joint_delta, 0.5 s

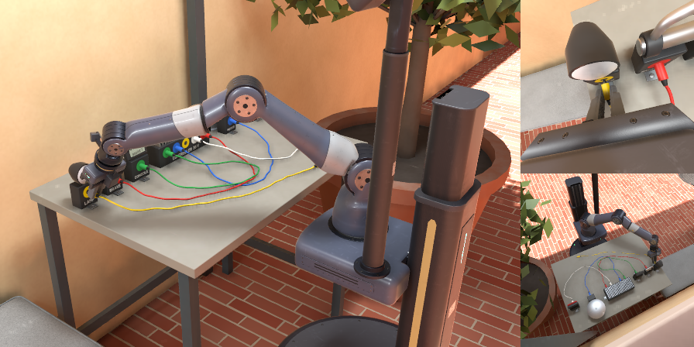R joints -38 62 41 -23 55 47, 667 392 53, 51 0 -86, 1 -100 0, 13. Torso joints 396. Base. Camera -562 1315 886, 52 -72 -46, -81 -59 1

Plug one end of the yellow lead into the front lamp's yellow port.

R510532437513526473487 B500500500
